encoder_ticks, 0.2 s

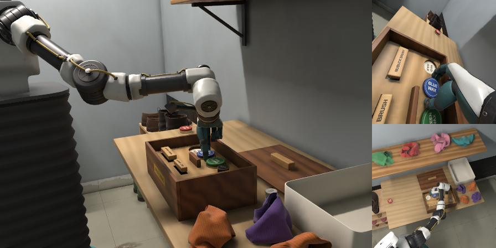R joints 30 53 52 81 -88 -85, 421 -566 86, 2 0 -100, 57 82 1, 62, tips 15 9 124, 24 86 125, 7 85 125, -10 41 61, -22 40 55. Torso joints 378. Base. Camera -167 -1435 476, 50 82 -27, 85 -53 -6
2386,2647,2640,2973,1045,1083,62,15,9,124,24,86,125,7,85,125,-10,41,61,-22,40,55,378,0,0,2048

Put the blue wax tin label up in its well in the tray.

2369,2660,2675,2992,1045,1108,64,15,6,124,24,85,125,7,84,125,-10,42,64,-21,40,57,378,0,0,2048
